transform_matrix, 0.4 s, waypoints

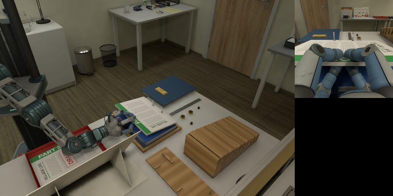R 272 705 836, -50 87 -3, 62 33 -71, 9, tips 0 -15 155, 14 0 155, 0 14 155, -13 0 155. Base. Camera 1131 668 1597, -80 11 -59, 14 99 -1
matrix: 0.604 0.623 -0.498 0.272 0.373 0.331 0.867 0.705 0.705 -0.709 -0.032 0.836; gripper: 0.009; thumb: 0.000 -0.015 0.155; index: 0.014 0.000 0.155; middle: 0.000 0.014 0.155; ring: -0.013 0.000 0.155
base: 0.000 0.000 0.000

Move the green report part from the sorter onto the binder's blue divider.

matrix: 0.521 0.706 -0.479 0.271 0.519 0.183 0.835 0.707 0.677 -0.684 -0.271 0.822; gripper: 0.000; thumb: 0.001 0.015 0.134; index: -0.029 -0.007 0.114; middle: 0.003 -0.020 0.129; ring: 0.026 -0.008 0.122
